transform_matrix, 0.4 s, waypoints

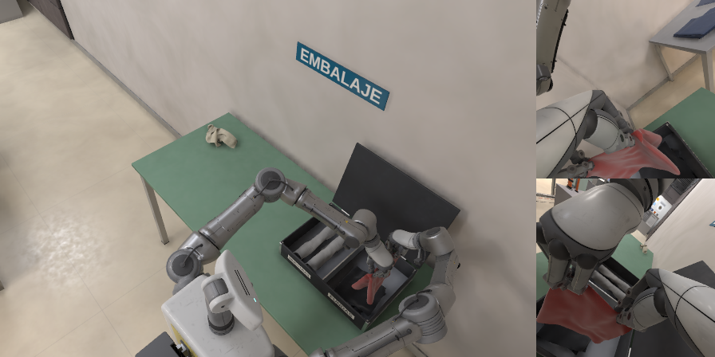R 753 -155 308, 3 0 -100, 1 100 0, 0, tips 17 42 135, 29 52 135, 8 56 136, -11 51 131. L 636 -156 307, 8 0 -100, 1 100 0, 0, tips 17 -40 136, 22 -54 135, 9 -55 137, -11 -51 132. Base. Camera -155 -364 1603, 48 47 -75, 72 -70 2
right matrix: -1.000 0.008 0.030 0.753 0.008 1.000 -0.004 -0.155 -0.030 -0.004 -1.000 0.308; gripper: 0.000; thumb: 0.017 0.042 0.135; index: 0.029 0.052 0.135; middle: 0.008 0.056 0.136; ring: -0.011 0.051 0.131
left matrix: -0.997 0.007 0.077 0.636 0.008 1.000 0.004 -0.156 -0.077 0.004 -0.997 0.307; gripper: 0.000; thumb: 0.017 -0.040 0.136; index: 0.022 -0.054 0.135; middle: 0.009 -0.055 0.137; ring: -0.011 -0.051 0.132
base: 0.000 0.000 0.000

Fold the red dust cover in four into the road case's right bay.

right matrix: -1.000 0.008 0.030 0.753 0.008 1.000 -0.005 -0.155 -0.030 -0.005 -1.000 0.308; thumb: 0.021 0.074 0.120; index: 0.020 0.037 0.128; middle: 0.006 0.044 0.130; ring: -0.011 0.052 0.131
left matrix: -0.997 0.007 0.077 0.636 0.008 1.000 0.003 -0.156 -0.077 0.004 -0.997 0.307; thumb: 0.021 -0.074 0.121; index: 0.020 -0.036 0.128; middle: 0.006 -0.042 0.130; ring: -0.011 -0.052 0.132
